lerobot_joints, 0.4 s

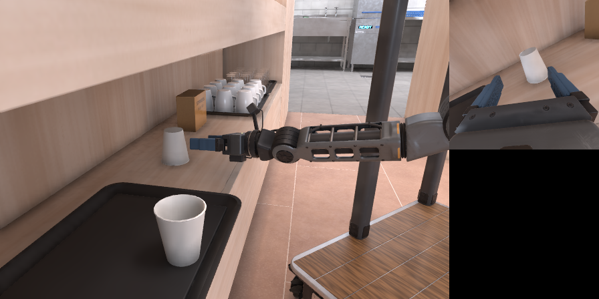R joints 52 -16 5 95 -26 6 -140, 574 -414 77, 58 -81 -10, -80 -55 -23, 94. Torso joints 167. Camera 959 324 370, -49 -80 -35, -85 52 -1
{"j1.pos": 51.6, "j2.pos": -15.8, "j3.pos": 5.3, "j4.pos": 95.0, "j5.pos": -26.0, "j6.pos": 5.9, "j7.pos": -139.7, "grip.pos": 100, "t1.pos": 166.5}

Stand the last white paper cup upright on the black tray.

{"j1.pos": 43.2, "j2.pos": -12.2, "j3.pos": 14.5, "j4.pos": 91.1, "j5.pos": -34.5, "j6.pos": 5.7, "j7.pos": -142.3, "grip.pos": 100, "t1.pos": 166.5}
